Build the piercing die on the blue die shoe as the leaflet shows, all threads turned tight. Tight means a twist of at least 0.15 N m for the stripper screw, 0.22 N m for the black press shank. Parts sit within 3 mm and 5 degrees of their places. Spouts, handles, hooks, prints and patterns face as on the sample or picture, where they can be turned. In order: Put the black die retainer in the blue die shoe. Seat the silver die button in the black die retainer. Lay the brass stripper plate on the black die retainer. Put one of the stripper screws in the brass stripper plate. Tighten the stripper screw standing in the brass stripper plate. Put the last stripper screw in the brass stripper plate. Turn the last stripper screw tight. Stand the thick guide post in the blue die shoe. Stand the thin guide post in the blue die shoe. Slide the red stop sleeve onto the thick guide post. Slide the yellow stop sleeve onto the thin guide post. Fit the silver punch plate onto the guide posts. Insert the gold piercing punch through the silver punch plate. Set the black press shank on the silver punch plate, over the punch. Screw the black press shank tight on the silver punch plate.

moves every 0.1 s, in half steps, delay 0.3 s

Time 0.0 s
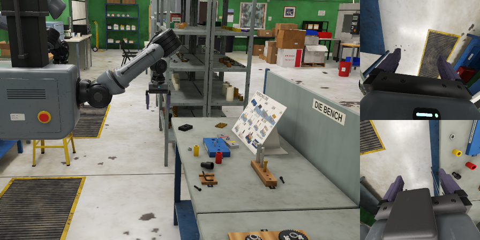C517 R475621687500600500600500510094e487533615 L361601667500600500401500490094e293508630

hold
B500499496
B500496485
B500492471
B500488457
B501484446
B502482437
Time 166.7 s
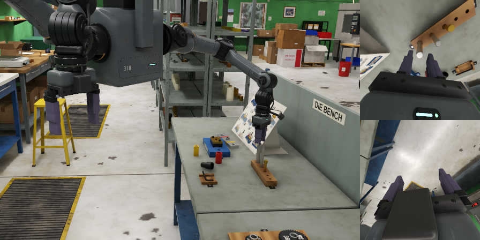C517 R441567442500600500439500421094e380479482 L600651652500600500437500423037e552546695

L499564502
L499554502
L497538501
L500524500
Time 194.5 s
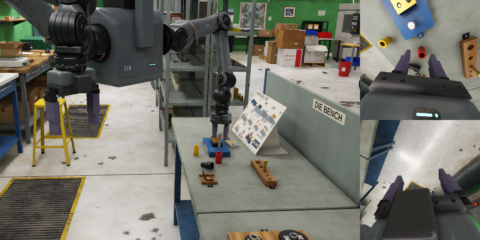C517 R441567442500600500439500421094e380479482 L553656670500600500585500447049e548517700

L501512498
L500504500
hold
hold
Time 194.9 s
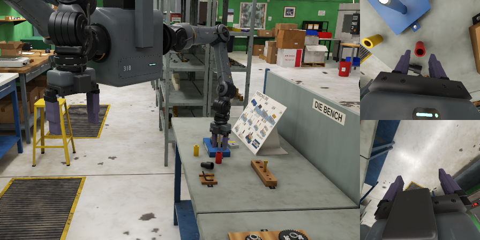C517 R441567442500600500439500421094e380479482 L553665663500600500578500437049e547530702

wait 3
L499512502
L499524502
L499536502
L502542501
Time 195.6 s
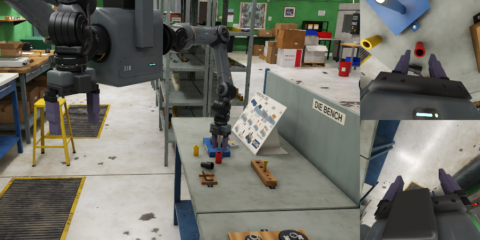C517 R441567442500600500439500421094e380479482 L553666663500600500577500437049e547531702

L500536500
L500524500
L501512503
hold
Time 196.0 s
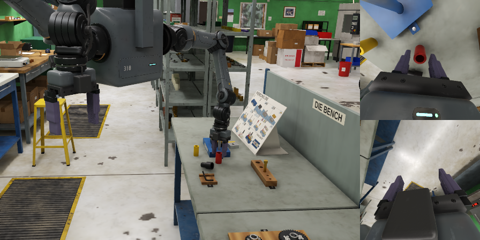C517 R441567442500600500439500421094e380479482 L553674664500600500577500437049e546538702

L500500500
L501500498500500500460
L501500498500500500460
L500500500500500500460
hold
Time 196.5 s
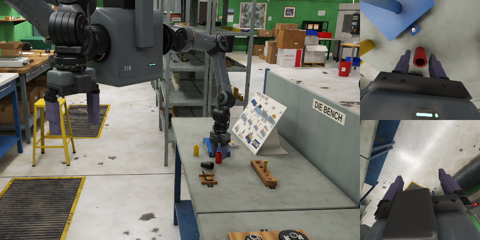C517 R441567442500600500439500421094e380479482 L553676664500600500577500437049e546541702

hold
L500500500500500500466
hold
hold
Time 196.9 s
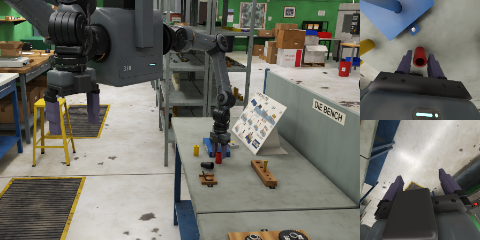C517 R441567442500600500439500421094e380479482 L553676664500600500577500437032e546541702

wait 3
L500488500
L500472500500498500500
L501448504500496500500
L501426509500494500500
L501410517500492500500
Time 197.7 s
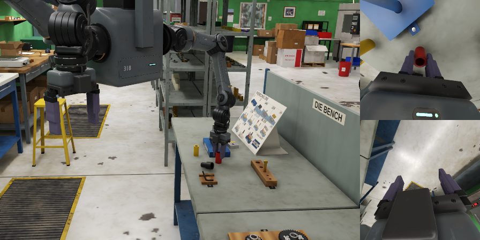C517 R441567442500600500439500421094e380479482 L553675664500600500577500437031e546541702

L500404525500492500500
L499406542500492500500
L500416557499492502500
L500432574499492502500
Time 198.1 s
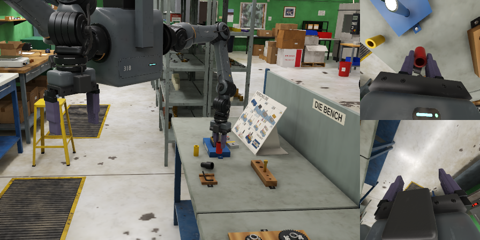C517 R441567442500600500439500421094e380479482 L553661666500600500580500440031e548524701

L500448587500492500500
L499466597500492500500
L498482601500492500500
L499494603500490500500
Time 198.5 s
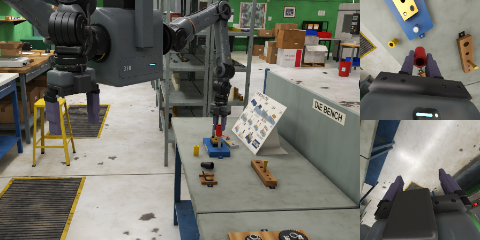C517 R441567442500600500439500421094e380479482 L553641680500600500584500446031e545496695

L498500605500490500500
L498502605501492498500
L499502603503492499500
L500506593502492501500
